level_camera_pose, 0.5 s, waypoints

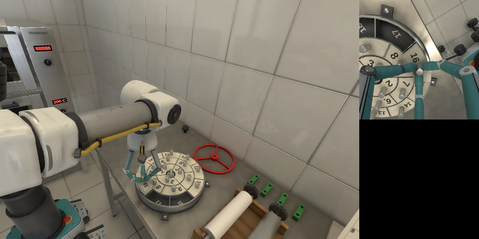R -89 467 394, -3 100 4, -94 -4 34, 9, tips 0 -10 199, 11 6 199, -9 5 199. Base. Camera 543, 4 51 86, 100 -7 0
R478617349497600504406496534009t500500500i500500500m500500500 B500500500

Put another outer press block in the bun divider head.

R478619349497600504406496534000t500510496i486492494m513492494
